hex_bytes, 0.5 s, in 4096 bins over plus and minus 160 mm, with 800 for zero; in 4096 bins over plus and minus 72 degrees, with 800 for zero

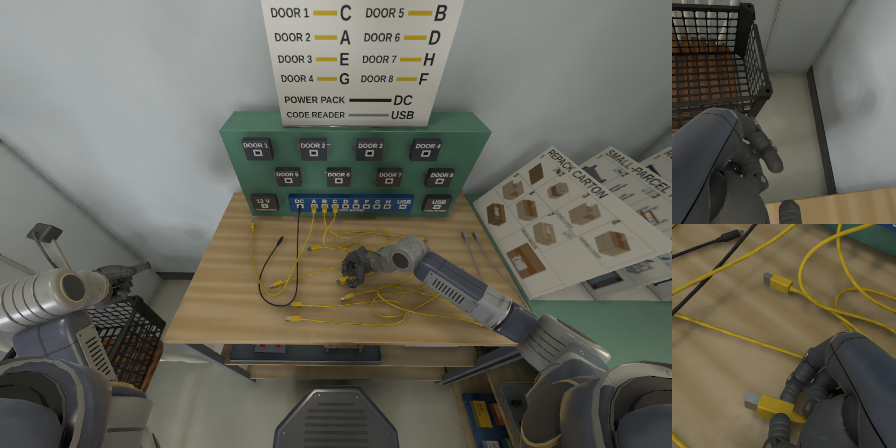R 31 621 328, -41 85 -34, -33 21 92, 1, tips 19 34 106, 18 58 109, 7 44 67, -9 40 60, -21 40 54. L -468 472 279, 23 66 71, 91 -41 9, 14, tips 17 -26 107, 17 -67 108, 6 -44 74, -10 -40 66, -21 -39 60. Base. Head 0 48. Camera 646, 0 74 67, 100 0 0

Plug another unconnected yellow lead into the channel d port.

831A0A60684DAAFA9AFFF7FD7CE82F7F482983180180E7D27F580B7DA7F88157E3800800800800800800DA3800800800800800800800800800800800800800800800800800800800800
